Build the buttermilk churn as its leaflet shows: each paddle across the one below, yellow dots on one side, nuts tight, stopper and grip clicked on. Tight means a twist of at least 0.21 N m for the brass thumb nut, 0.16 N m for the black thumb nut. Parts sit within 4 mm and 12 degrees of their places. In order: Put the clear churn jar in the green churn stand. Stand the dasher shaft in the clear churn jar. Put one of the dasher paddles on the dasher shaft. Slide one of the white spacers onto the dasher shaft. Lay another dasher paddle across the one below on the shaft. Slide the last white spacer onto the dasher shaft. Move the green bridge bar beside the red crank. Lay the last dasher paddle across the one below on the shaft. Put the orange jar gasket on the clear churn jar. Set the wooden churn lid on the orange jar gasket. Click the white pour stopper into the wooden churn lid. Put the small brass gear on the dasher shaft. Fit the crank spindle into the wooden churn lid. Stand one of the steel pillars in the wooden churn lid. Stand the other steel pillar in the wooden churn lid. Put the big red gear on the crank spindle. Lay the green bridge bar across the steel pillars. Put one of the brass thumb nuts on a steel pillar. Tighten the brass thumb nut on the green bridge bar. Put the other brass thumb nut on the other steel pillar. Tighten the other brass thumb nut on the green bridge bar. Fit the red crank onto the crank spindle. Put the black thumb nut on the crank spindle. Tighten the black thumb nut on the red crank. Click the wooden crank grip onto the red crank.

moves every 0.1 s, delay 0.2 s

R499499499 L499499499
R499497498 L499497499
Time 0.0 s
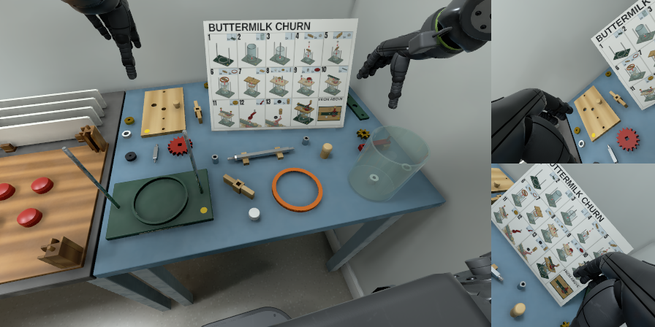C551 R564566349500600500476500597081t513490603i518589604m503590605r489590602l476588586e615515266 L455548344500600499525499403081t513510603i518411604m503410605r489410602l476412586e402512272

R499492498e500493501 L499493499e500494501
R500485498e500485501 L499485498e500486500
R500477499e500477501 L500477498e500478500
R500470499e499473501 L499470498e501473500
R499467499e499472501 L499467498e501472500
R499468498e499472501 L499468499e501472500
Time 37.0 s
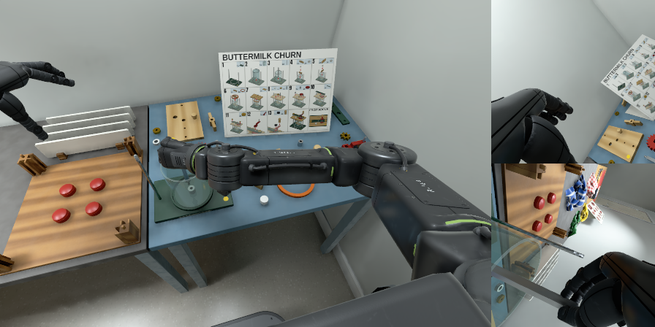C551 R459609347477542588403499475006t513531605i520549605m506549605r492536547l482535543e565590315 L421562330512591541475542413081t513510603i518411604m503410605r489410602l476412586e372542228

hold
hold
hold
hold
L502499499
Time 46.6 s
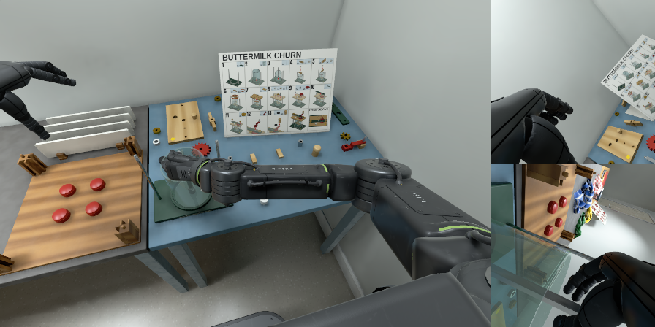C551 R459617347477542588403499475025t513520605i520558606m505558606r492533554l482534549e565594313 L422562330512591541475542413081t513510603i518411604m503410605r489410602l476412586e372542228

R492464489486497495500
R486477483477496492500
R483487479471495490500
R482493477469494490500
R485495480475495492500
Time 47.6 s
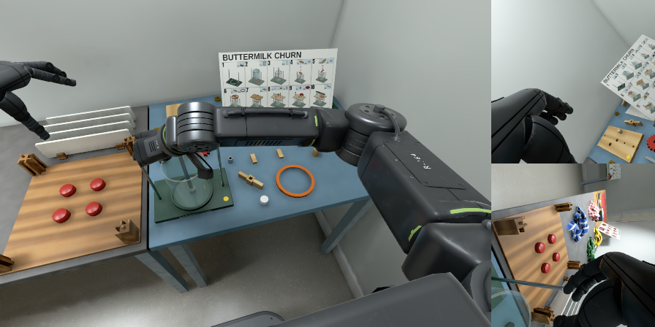C551 R451603337480579559406501467025t513520605i520558606m505558606r492534555l482533550e555573324 L422562330512591541475542413081t513510603i518411604m503410605r489410602l476412586e372542228

hold
B504498500
B511494500
B521489500
B529485500
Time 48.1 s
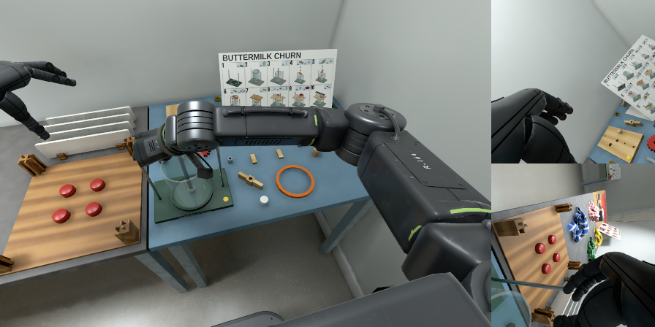C551 R451602337480579559406501467025t513520605i520558606m505558606r492534555l482533550e555573325 L422562330512590541475543413081t513510603i518411604m503410605r489410602l476412586e373542230

B536482500
B543478500
B549475500
B553473500
B556471500
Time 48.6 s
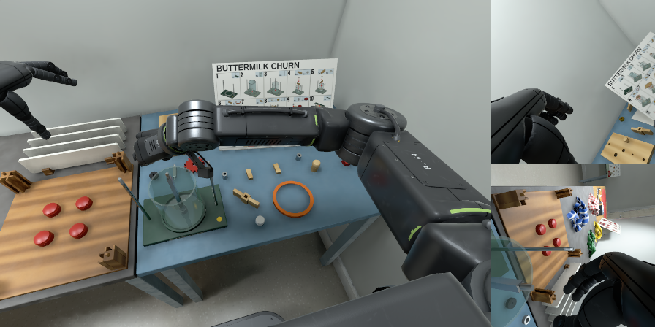C551 R451603338480579558406500467025t513520605i520558606m505558606r492534555l482533550e555573324 L422562331512591541475542413081t513510603i518411604m503410605r489410602l476412586e373542229

B558470500
B559469500
B558470499
B556471500
B553473500
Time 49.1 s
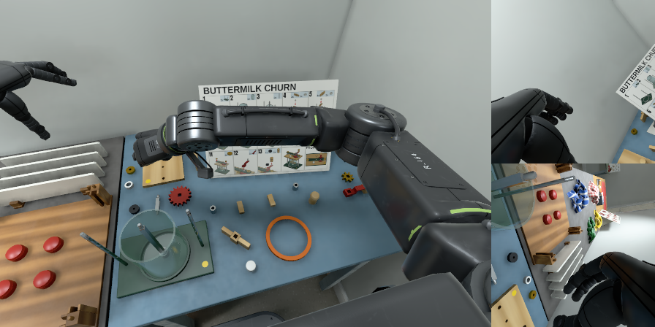C552 R451603337480579558406500467025t513520605i520558606m505558606r492534555l482533550e555573323 L422562330512591541475542413081t513510603i518411604m503410605r489410602l476412586e372542228

B548475500
B542478500
B536481500
B529485500
B520490500
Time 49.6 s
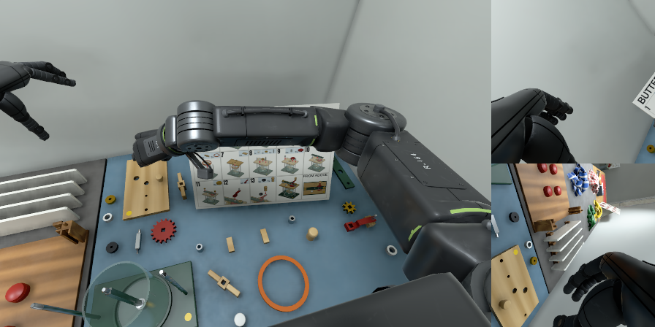C552 R451603336480579558406500467025t513520605i520558606m505558606r492534555l482533550e555573323 L422562329512591541475542413081t513510603i518411604m503410605r489410602l476412586e372542227

B511494500
hold
hold
hold
hold
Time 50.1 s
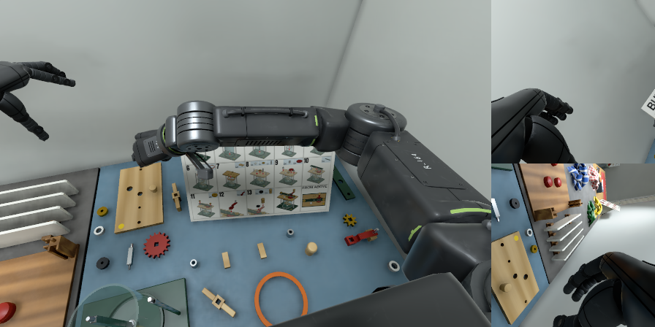C552 R451603336480579558406500467025t513520605i520558606m505558606r492534555l482533550e555573323 L422562329512591541475542413081t513510603i518411604m503410605r489410602l476412586e372542227

hold
hold
hold
hold
R499520502i500501500m500501500
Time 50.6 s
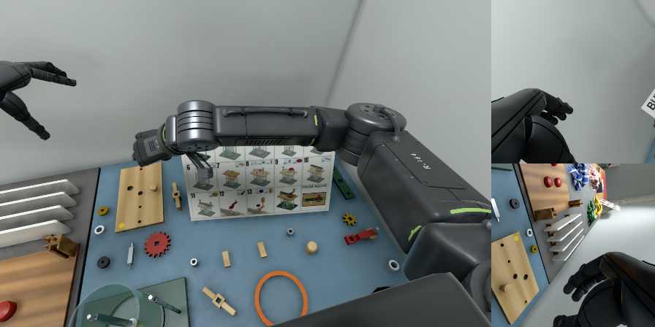C552 R451603337480579558406500467025t513520605i520558606m505558606r492534555l482533550e555573323 L422562330512591541475542413081t513510603i518411604m503410605r489410602l476412586e372542228

R498541505t500495500i500505500m500505500
R497558508
R496562508
R496563508
R496563508
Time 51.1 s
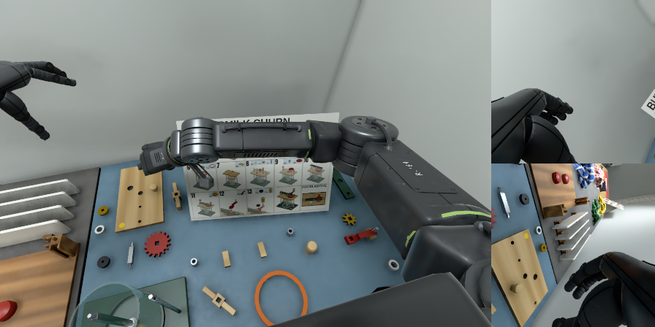C551 R449618339480579558406500467034t513516605i520563606m505563606r492534555l482533550e554581321 L422562330512591541475542413081t513510603i518411604m503410605r489410602l476412586e372542228

R496562508
R497559507
R498551506
R498540504
R499525503
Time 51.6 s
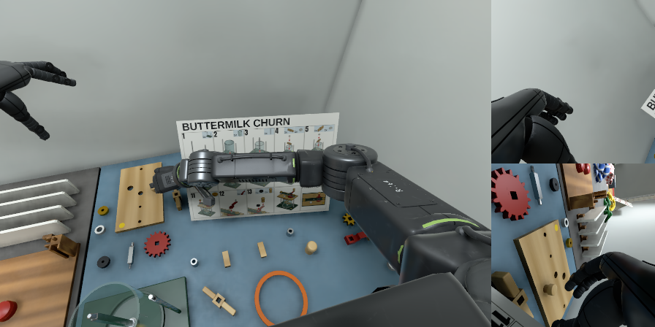C551 R447644343480579558406500467035t513515605i520563606m505563606r492534555l482533550e549592315 L422562330512591541475542413081t513510603i518411604m503410605r489410602l476412586e372542228

hold
hold
hold
hold
R501507500500501501500
R501514500500502501500
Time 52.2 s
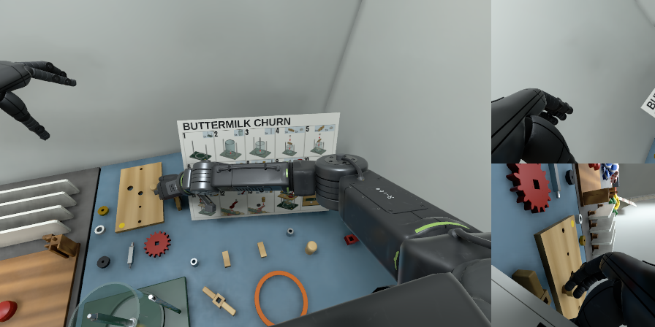C551 R447650344480579558406500467035t513515605i520563606m505563606r492534555l482533550e547595314 L422562330512591541475542413081t513510603i518411604m503410605r489410602l476412586e372542228

R501519500
R500519500
R501518500
R501516500t500506500i500496500m500496500
R501511499500501500500t500508500i500494500m500494500
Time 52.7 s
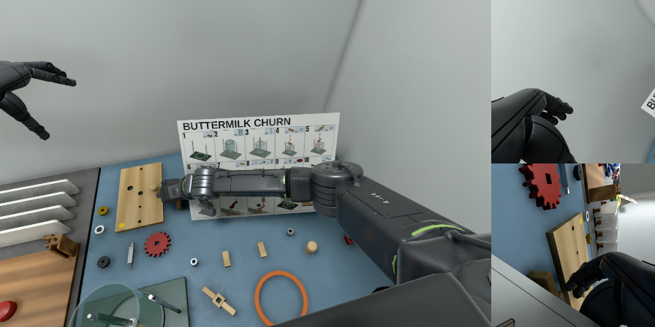C551 R447657345480579559405500469035t513515605i520563606m505563606r492534555l482533550e545598311 L422562330512591541475542413081t513510603i518411604m503410605r489410602l476412586e372542228

Rt500508500i500494500
Rt500507499i500493499m500494499
Rt500506499i500494499m500494499
Rt500502500i500496500m500494500
Rt500504499i499499500m500499500
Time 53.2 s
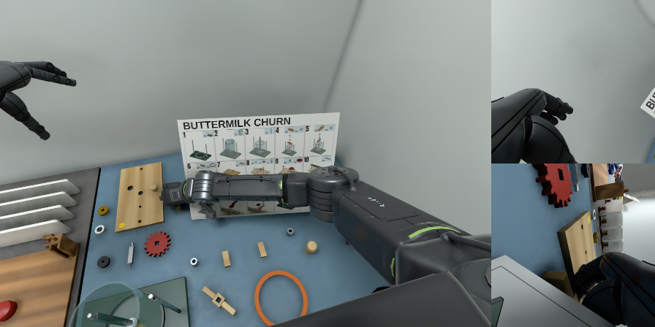C551 R447660345481579559405500470019t513524605i520555605m505556605r492534555l482533550e544599310 L422562330512591541475542413081t513510603i518411604m503410605r489410602l476412586e372542229

Rt501510497i499497499m500498498r500500499l501500499
Rt501516495i499495498m500496497r500500497l501500498
Ri499493498m500494497
Ri499492498m500493498l501500498
Rr500500498l500500498
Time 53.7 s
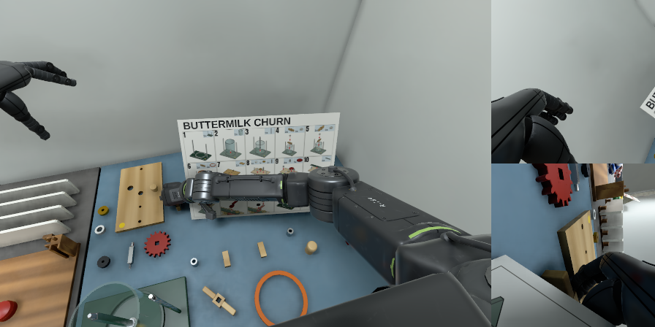C551 R447660345481579559405500470018t513525604i520555605m505556605r492534553l482533548e544599310 L422562330512591541475542413081t513510603i518411604m503410605r489410602l476412586e372542229

R501499499r500500498
R501494499r500500498l500500498
R501488499
R501479499r500500498l500501498
R501475499
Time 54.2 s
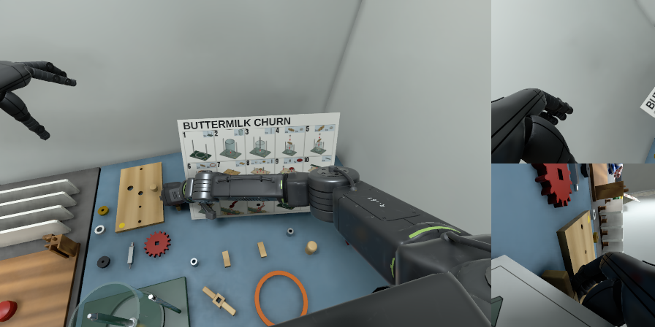C551 R447659345481579559405500470017t513525604i520555605m505556605r492534551l482533546e545599310 L422562330512591541475542413081t513510603i518411604m503410605r489410602l476412586e372542228

R501480499
Rr499501498l500501499
hold
R501498499
hold
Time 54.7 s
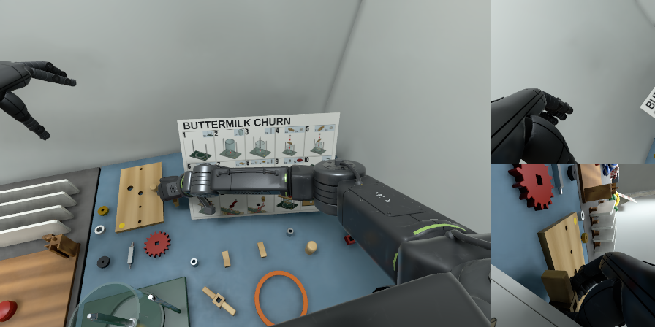C551 R447652345481579559405500470017t513525604i520555605m505556605r491534548l482535544e547597312 L422562330512591541475542413081t513510603i518411604m503410605r489410602l476412586e372542228

hold
R500486481500490500500r500501499l500501499e505485510
R499473463500481500500e510474517
R498463448500473501500e511464522
R499461444499472501500e507460522
R499460443499471500500
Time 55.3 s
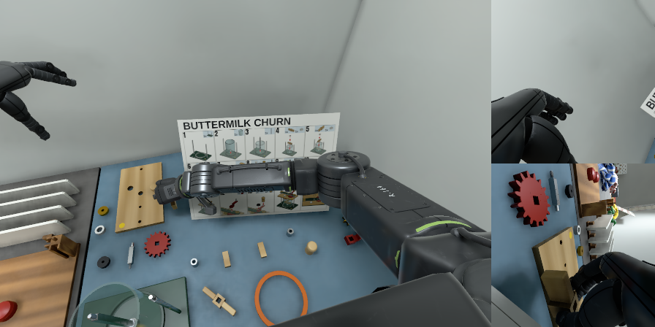C551 R446645335472578555411500454017t513525604i520555605m505555605r491535547l482535543e550591316 L422562330512591541475542413081t513510603i518411604m503410605r489410602l476412586e372542228

R498460443499471500500
R498460443499470500500
R498460442499470500500
R498460442499470500500
R497459443499470500500
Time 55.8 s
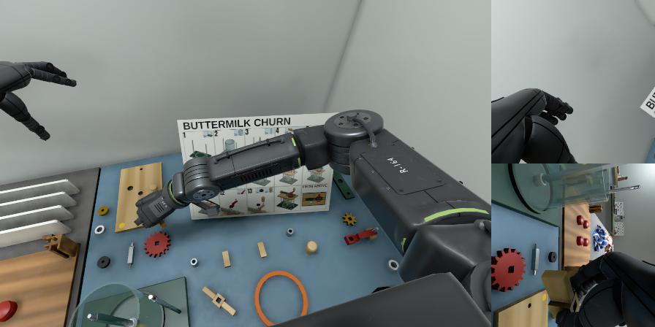C551 R444629312451578539437499422017t513525604i520555605m505555605r491535547l482536543e548572324 L422562330512591541475542413081t513510603i518411604m503410605r489410602l476412586e372542228

R497459443499470500500
R496459443499470500500
R497459442499470500500
R496459443499470500500
R496459443499471501500
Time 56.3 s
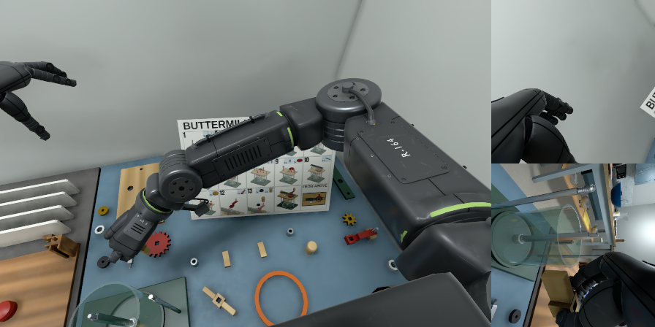C551 R441613288440579515474499403017t513525604i520555605m505555605r491535547l482536543e541563325 L422562330512591541475542413081t513510603i518411604m503410605r489410602l476412586e372542228

R496460444499471501500
R496467448499473501500e466497492
R497478455499476500500
R498497470499484500500
R500513484
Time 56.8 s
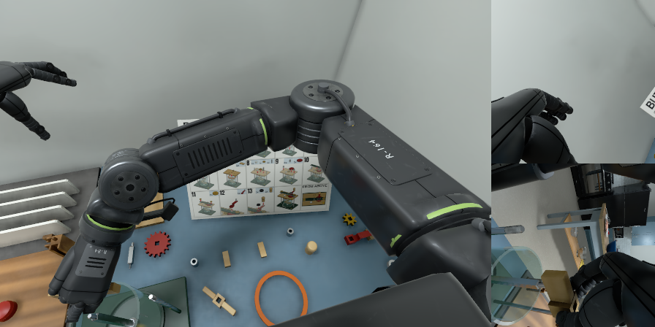C551 R439598265439578490514498401017t513525604i520555605m505555605r491535547l482536543e528562323 L422562330512591541475542413081t513510603i518411604m503410605r489410602l476412586e372542228

R501516494
R502510498
hold
hold
hold
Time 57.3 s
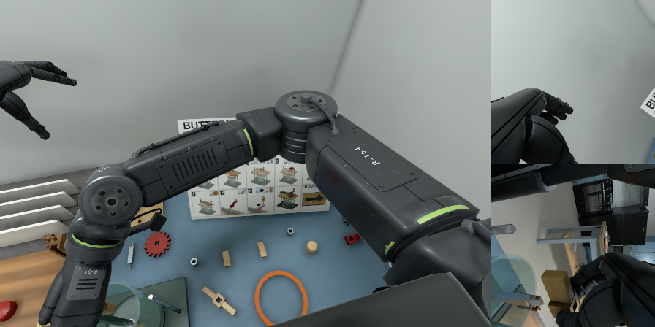C551 R439602261439578485521497402017t513525604i520555605m505555605r491535547l482536543e525566321 L422562330512591541475542413081t513510603i518411604m503410605r489410602l476412586e372542228

R501504500
R501509500
R500511501
R500510500
R500507500
R501506499
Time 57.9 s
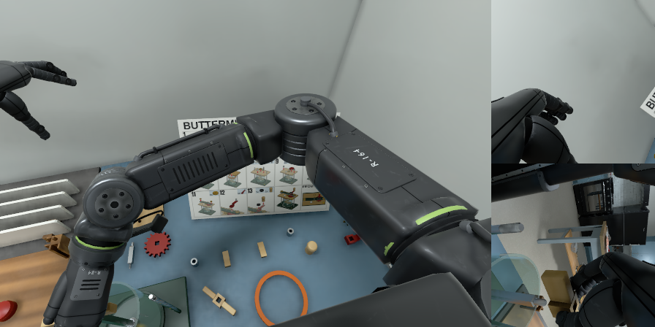C551 R439605261440578485521497402017t513525604i520555605m505555605r491535547l482536543e525568321 L422562330512591541475542413081t513510603i518411604m503410605r489410602l476412586e372542228

R501507499t502512497m499493497r500501500
R502508499
R502510499
R502511499e499503499
R501511499501499500500t501514496
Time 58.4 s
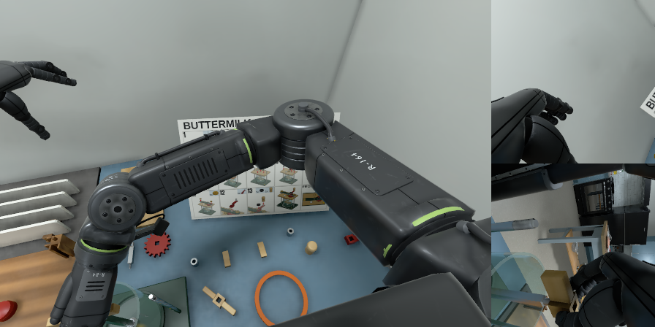C551 R438608261440578485521497402017t513525605i520555605m505555605r491536547l482536543e525570320 L422562330512591541475542413081t513510603i518411604m503410605r489410602l476412586e372542229

R501510500
hold
hold
hold
R501500499
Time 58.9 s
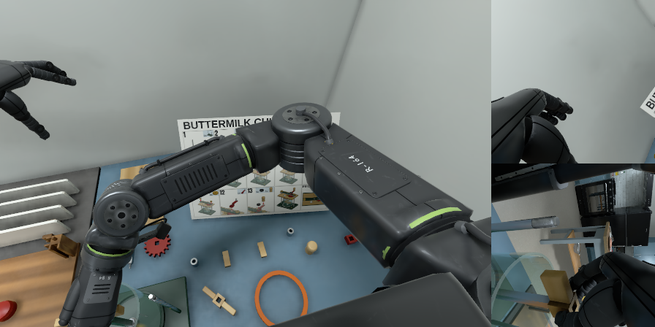C551 R438612262440578485522498402017t514525605i520555605m504555605r492536547l482536543e525571320 L422562330512591541475542413081t513510603i518411604m503410605r489410602l476412586e373542229

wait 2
R501505499501499500500
R502511499503498499500t500514496m500495498
R502515500504498499500
R501515500504498499500e496508496
R501513500503499499500e498512495
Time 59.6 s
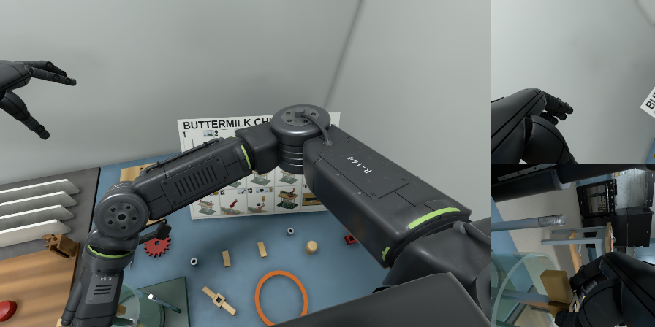C551 R438614262440579485523500403017t513525605i520555605m504555605r492536547l482536543e524572319 L422562330512591541475542413081t513510603i518411604m503410605r489410602l476412586e372542228

R501510499t500510497i500495498m500496498e499514495
R501506499t500503499i500498499m500498499e501513496
Rt500499500i500501500m500501500e501512496
R501500499t500499500i500502500m500501500
Rt500499500i500502500m500502500e501510496
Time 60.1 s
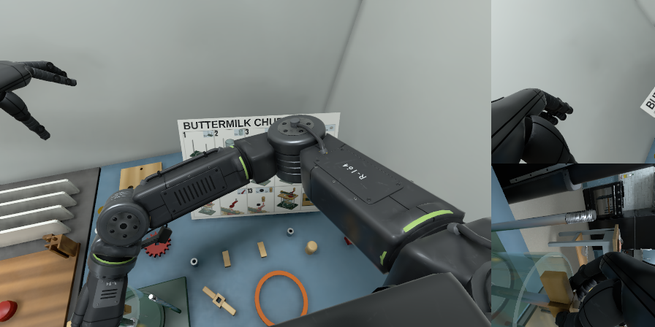C551 R438619262441580487524502403019t513524605i520555605m505555605r492536547l482536543e524577318 L422562330512591541475542413081t513510603i518411604m503410605r489410602l476412586e372542229

Rt500498500i500503500m500503500
Rt500494500i500505500m500505500r500499501l500499501
Ri500504500l501498502
Rt500496500m500502500r500498505l501497504
Rr500499504l501499504
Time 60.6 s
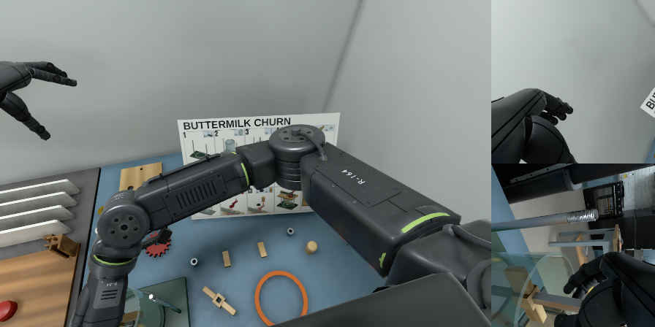C551 R438620262441580487524502403028t513520605i520560605m505560605r492536547l481535543e524579317 L422562330512591541475542413081t513510603i518411604m503410605r489410602l476412586e372542229

Rm501500500l500499503
Rr500500502l500499502
Rl500500501
Rr500500502l500500501
Rl501500501 Li501500500r500507501l500501501
Rr500500502l500500502 Lm501500500r500532497l501517506
Li502500500m502500500r501553476l505544499
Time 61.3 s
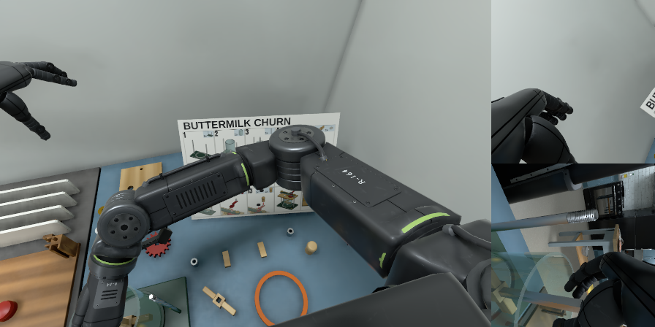C551 R438620262441580487524502403031t512517605i520561605m506561605r492534553l482533548e524579317 L422562330512591541475542413081t513510603i518411604m503410605r489410602l476412586e372542229

Lr502547460l506553476
Rr500500501 Lr502525458l504536460
Lr501505475l501513466
Ll500499485
Lr500499497l500499495
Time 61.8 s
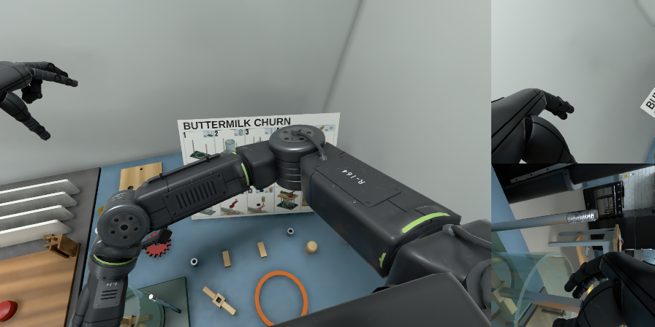C551 R438620262441580487524502403031t512517605i520561605m506561605r492534555l482533550e524579317 L422562330512591541475542413081t513510603i520411604m505410605r491467566l482467567e372542228

L498512498498498501500t500495501i500508501m500506500
L492533495495493503500t500489501i500514501m500511500r500500499
L486554492492489504500t500489501i500514501m500512500
L483565491491486505500t500487500i500511500m500512500
Rr500499501 L482569490490486506500t500488500i500511500m500512500
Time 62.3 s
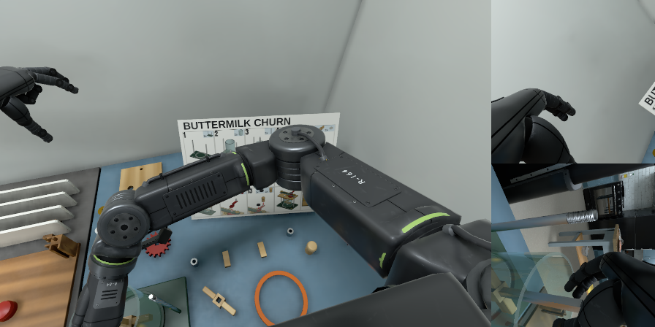C551 R438620262441580487524502403031t512517605i520561605m506561605r492534555l482533550e524579317 L421566330510592539477540411076t513506604i520419605m505416605r492466556l482467550e372543228

L483569490490486506500t500488500i500505500m500512500
L482569491490486506500t500491500i500504500m500505500r500500499l501500499
L482569491490486506500t500499500i500502500r500500499l501500500e501510513
L482569491490486506500t500498500m500502500e501510519
L482569491490485506500t501486498i500508499m500509498r500500499l500500499
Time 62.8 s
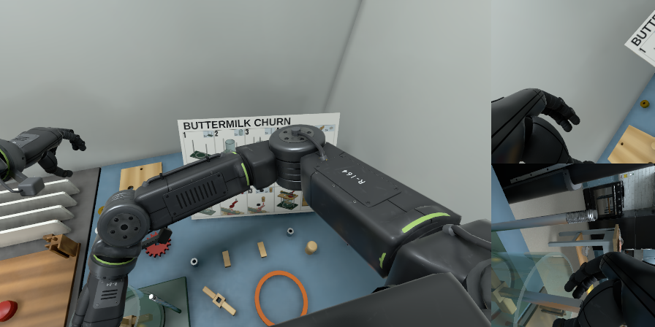C551 R438620262441580487524502403031t512517605i520561605m506561605r492533556l482533550e524579317 L411598325495597525495525403042t513487605i520433606m505433605r492466555l482467550e372550230

Rr500501500 L482569491490486506500t500499500i500501500m500502500r500500501l500501500
L482570490490486506500
L482569490490486506500r500500501l500500501
L482569490490486505500t500503500e509521532
L483563492491487505500e510519532
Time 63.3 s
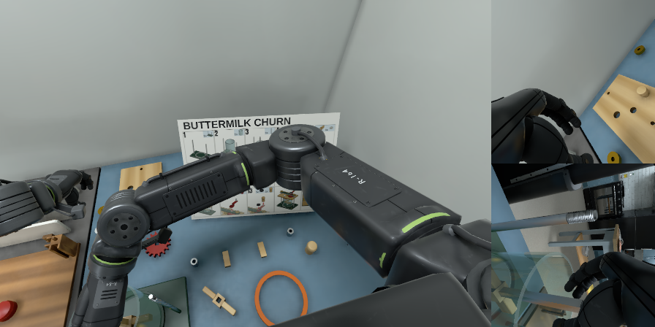C551 R438619262441580487524502403031t512517605i520561605m506561605r492534556l482533550e524579317 L403628321484598508513510401037t513485604i520436606m505436605r492466556l482468550e373556239

L485554493493489505500
L490538495495492504500
hold
Rr499500500 L499507498499498501500
hold
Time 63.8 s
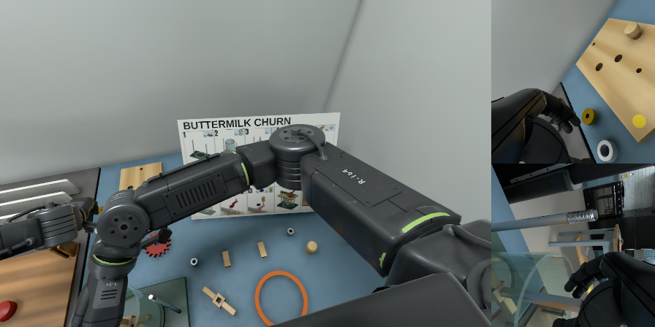C551 R438619262441580487524502403031t512517605i520561605m506561605r492534555l482533550e524579317 L396651318477597494529501404039t513487604i520435606m505435605r492466556l482467550e377563249

hold
hold
L501507500
L501514500
L501519500
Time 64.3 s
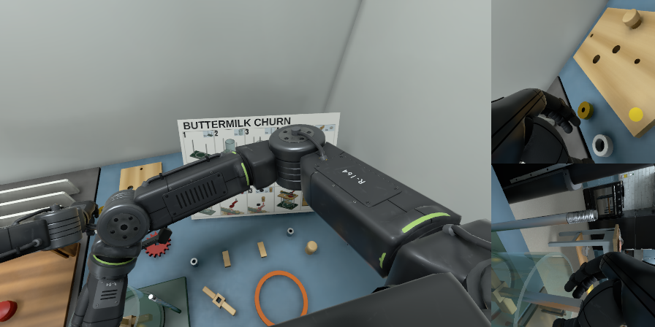C551 R438619262441580487524502403031t512517605i520561605m506561605r491534555l482533550e524579317 L396652318477597493530500405039t513487604i520435606m505435605r492466556l482467550e377564249

Rr501500500 L501519500
L501517500500500500500
L501516500t500497500i500503500m500503500
L501510500t500495500i500506500m500505500
L501505499500501500500t500495500m500505500
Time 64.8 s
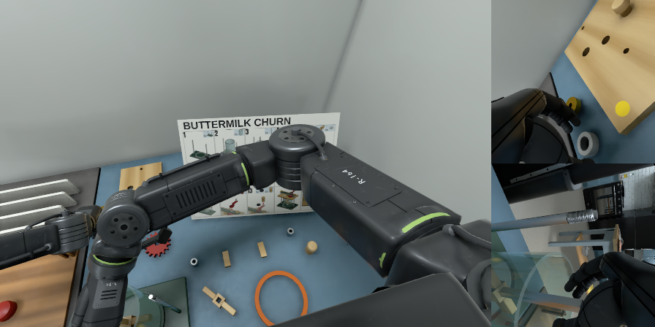C551 R438619262441580487524502403031t512517605i520561605m506561605r492534555l482533550e524579317 L395660318477597493530500405038t513486604i520435606m505435605r492466556l482467550e379568252

L500500499500500500500t500496500i500506500m500505500
Lt500496500i500506500m500505500
L501500499t500496500i500506500m500505500
Lt500496500i500507500m500505500
Rr500499501 Lt500496500i500507499m500505500
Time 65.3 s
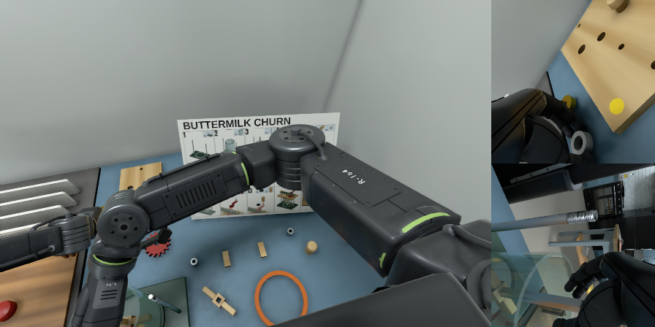C551 R438619262441580487524502403031t512517605i520561605m506561605r492534555l482533550e524579317 L395662318477597493530500405024t513480604i520443606m505443605r492466556l482467550e379569252

Lt500501500i500508499m500501500
Lt500498499i500503499m500501499
Lt500492498i500503499m500503498r500500499l500500499
Lt501486497i499504498m500505498r500500497l500500498
Rr500501500 L501499499l501500498
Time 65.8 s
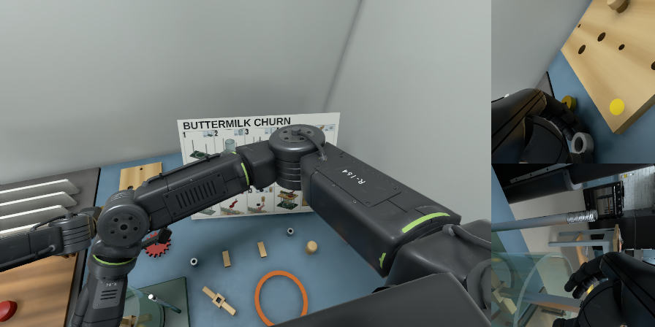C551 R438619262441580487524502403031t512517605i520561605m506561605r492533556l482533550e524579317 L395662318477597493530500405020t513480604i520447606m505446605r492466556l482467550e379569252

L501495499t501489497i499506498l501500498
L501489499r500500498l501500498
L500480500t501493499i499505499m500504499r500500498
Rr499500500 L501475499i499504499r500500498l500500498e495485495
L501479499r500500498l500500498
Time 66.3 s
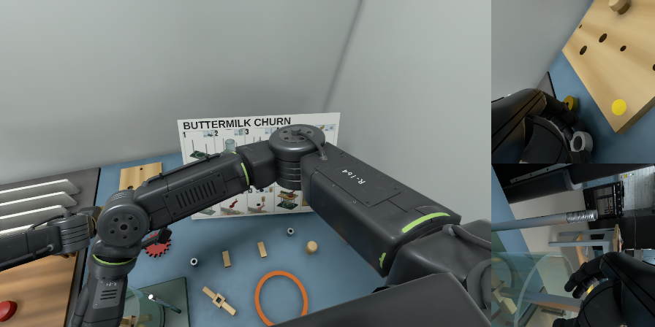C551 R438619262441580487524502403031t512517605i520561605m506561605r492534556l482533550e524579317 L395659318477597493530500405019t513478604i520447605m505446605r492466552l483467547e378568251

Lt501492498r500500498
hold
hold
hold
R501481499 L509486495500511501500r500499499l500499499
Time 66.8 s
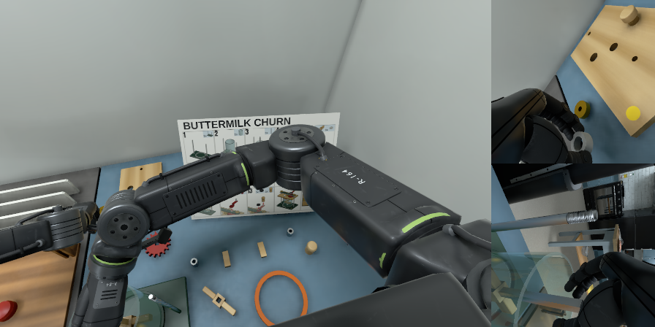C551 R438619262441580487524502403031t512517605i520561605m506561605r491534555l482533550e524579317 L395654318477597493530500405019t513478604i520447605m506446605r492466550l482467545e377565250

R503462500r501500500 L518474491501523501500
R509451505 L524463487501533501500
R518454512 L526461485501536501500t502491498r499499499l500499499
R532469524e532484515 L526461485501536501500t502490498i499505499m499505498
R544483534e548491515 L526461485501536501500t502489498l500499499e492486466
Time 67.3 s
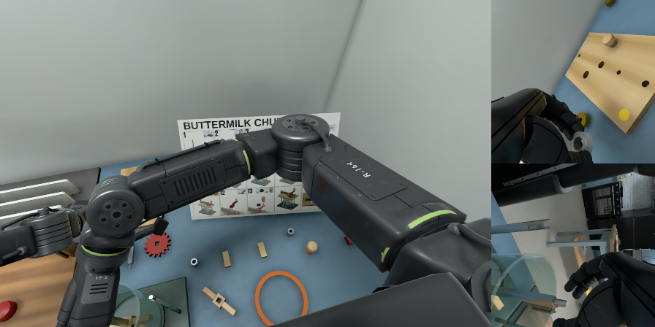C551 R441607263441580488524503403032t513517605i520561605m506561605r492534555l482533550e526573320 L402644315475597501500501400019t513478604i520447605m506446605r492465549l482466544e374559242

R551494540e557497513 L526461486500536500500r500499499e495489465
R552499541500499500500e559502508 L526461486500536500500t500489497i499506498m500505498
R545500535e551501504 L525461486500536500500r500499499
R536500527 L525461486501536501500e500492476
R522500516 L525461485501537501500
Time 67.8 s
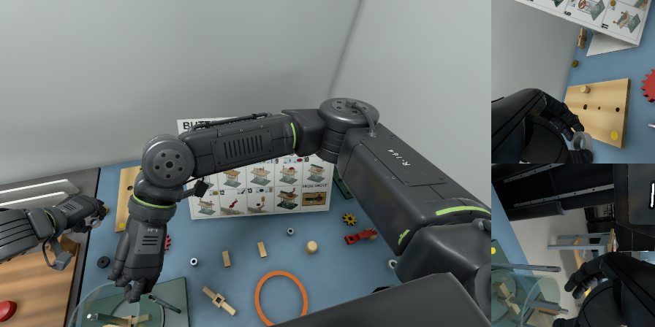C551 R459602278441580487525503403032t513517605i520561605m506561605r492534555l482533550e548571324 L412628309477596514450501413018t514478605i520447606m505446605r491464547l482465543e372554228

R511501508 L525461486501537500500
L525460486501537500500
L525461487500536500500
L524463487500534500500
L522467488500530500500
